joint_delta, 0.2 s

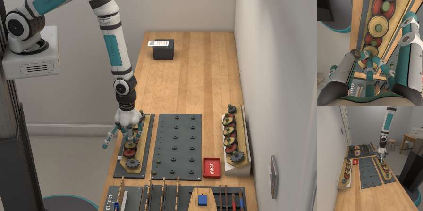R joints 32 50 120 0 10 21, 402 -212 68, 0 0 -100, 60 -80 0, 11, tips 0 -13 148, 101 -33 139, 8 11 147, -8 11 147, -101 -33 139. Torso joints 877. Base. Camera 293 -1779 1173, 12 84 -52, 99 -17 -4

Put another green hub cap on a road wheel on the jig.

R501506496500497498489t500505498i501500499m498498499r502496498l499500499
